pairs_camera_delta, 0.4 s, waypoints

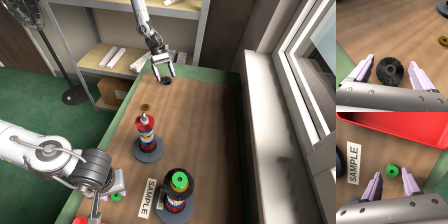R -169 253 514, -2 64 77, -97 18 -17, 45. L -11 -193 902, 34 94 7, -89 34 -31, 80. Base. Camera 615, 2 -64 -77

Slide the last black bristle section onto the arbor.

R: position x=+0 y=+1 z=+0 | L: position x=+0 y=+9 z=+11 rotation rx=+0.3 ry=+0.3 rz=+0.1 grip=-19 | base forward=+0 left=+0 turn_left=+0.0
